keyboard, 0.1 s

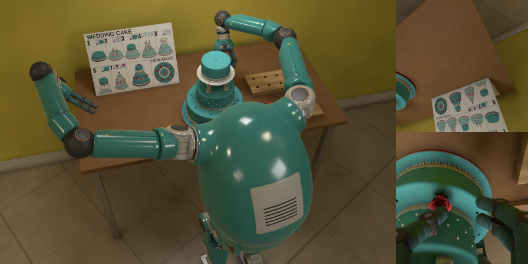R 118 1224 1443, 6 95 -30, 99 -2 14, 33, tips 0 -25 145, 12 25 147, -12 25 147. L -486 1079 1072, 13 94 32, -93 0 38, 126, tips 0 102 126, 12 -101 129, -12 -102 128. Base. Camera 2104, 0 76 65, 100 0 0

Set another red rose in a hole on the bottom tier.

R> d24 f2 s5 q6
